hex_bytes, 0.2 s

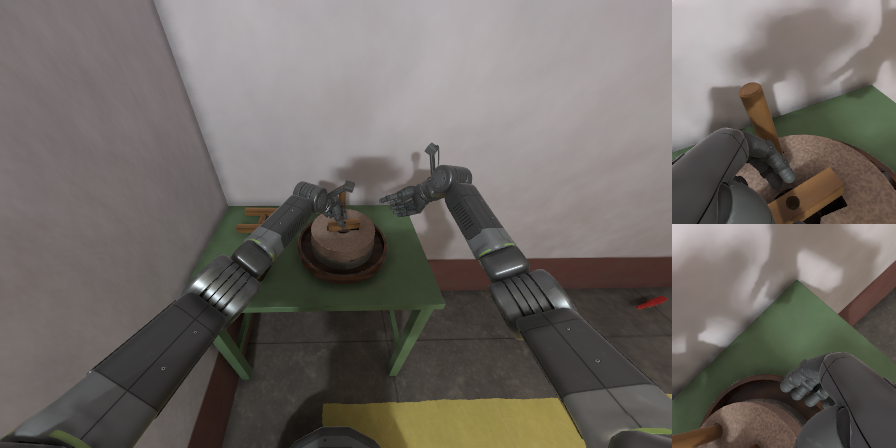R 178 445 618, -82 52 24, 55 60 58, 76, tips 15 1 124, 21 92 126, 4 92 125, -13 92 122, -27 93 108. L 29 515 608, 42 91 2, 4 0 -100, 36, tips 15 -21 124, 23 -71 125, 6 -73 125, -10 -41 63, -22 -40 57. Base. Camera 655, 1 66 75, 100 -1 0

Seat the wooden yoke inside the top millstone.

8008008008008008003588008008008008008008008008008008008008008008007FB80782084C8037589C280080080080080080080680C7FA8017FE8127FE80080F800800800
